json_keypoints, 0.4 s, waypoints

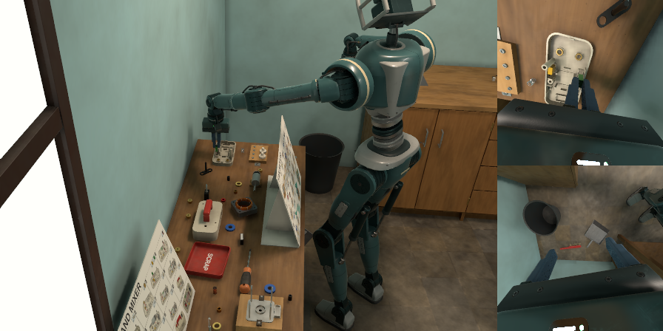R 499 -460 130, -1 -1 -100, -83 55 1, 92. L 564 365 64, -1 0 -100, 75 66 -1, 8. Base. Camera -889 1630 1275, 58 -59 -56, -70 -71 2
{"right": {"points": [500.2, -459.7, 249.8, 545.4, -491.5, 129.4, 451.9, -429.4, 130.2]}, "left": {"points": [565.0, 365.4, 184.3, 574.6, 374.2, 64.2, 553.8, 355.9, 64.4]}, "base": [0.0, 0.0, 0.000]}

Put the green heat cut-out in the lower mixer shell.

{"right": {"points": [499.8, -459.6, 250.0, 545.1, -491.3, 129.6, 451.7, -429.2, 130.4]}, "left": {"points": [563.7, 365.7, 178.7, 571.4, 372.2, 58.7, 556.1, 358.8, 58.8]}}
